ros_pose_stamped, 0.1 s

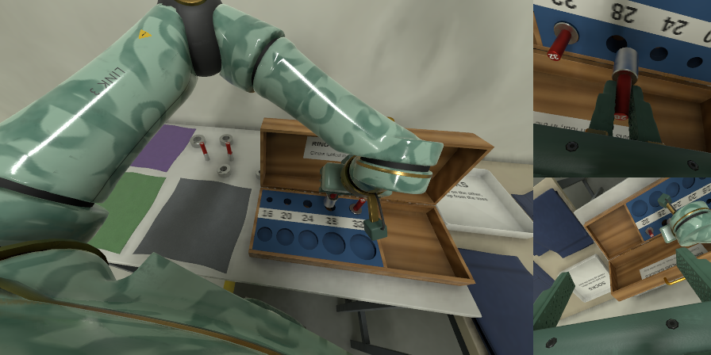R 295 -200 500, 12 1 -99, 0 100 1, 110. L 428 -29 131, 40 12 -91, -27 96 1, 15. Base. Head 23 52. Camera 147 28 478, 57 24 -78, 39 -92 0
right_pose: {position: {x: 0.2952, y: -0.1997, z: 0.4998}, orientation: {x: 0.000, y: 0.998, z: 0.003, w: 0.062}}
right_gripper: {position: 0.1100}
left_pose: {position: {x: 0.4281, y: -0.0288, z: 0.1311}, orientation: {x: -0.131, y: 0.968, z: 0.035, w: 0.212}}
left_gripper: {position: 0.0145}
base: {forward: 0.0000, left: 0.0000, turn_left: 0.000}
head: {pan: 0.398, tilt: 0.901}

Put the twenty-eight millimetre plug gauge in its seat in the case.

right_pose: {position: {x: 0.2952, y: -0.1990, z: 0.4999}, orientation: {x: 0.000, y: 0.998, z: 0.003, w: 0.062}}
left_pose: {position: {x: 0.4386, y: -0.0376, z: 0.1136}, orientation: {x: -0.133, y: 0.967, z: 0.033, w: 0.215}}
left_gripper: {position: 0.0000}
head: {pan: 0.397, tilt: 0.903}
